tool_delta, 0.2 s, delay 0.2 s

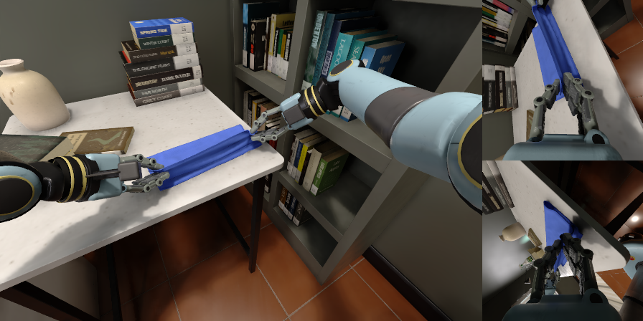R 37 307 447, -74 64 20, 51 74 -44, 3. L -171 310 309, 43 59 68, 8 72 -68, 2. Head 15 42. Camera 1099, 0 67 74, 100 0 0

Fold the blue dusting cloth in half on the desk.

R486462463509494491497 L514453470489506486498
